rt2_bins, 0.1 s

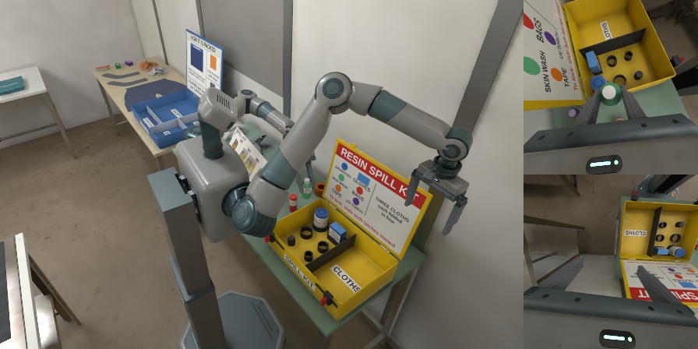R 541 -479 1345, 0 0 -100, 0 100 0, 128. L 479 45 1088, -3 -50 -87, -100 7 -1, 47. Base. Camera -215 -876 2094, 35 70 -63, 88 -48 -4

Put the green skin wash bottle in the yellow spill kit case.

0 128 128 128 128 128 128 0 121 115 123 128 128 128 172 128 128 128
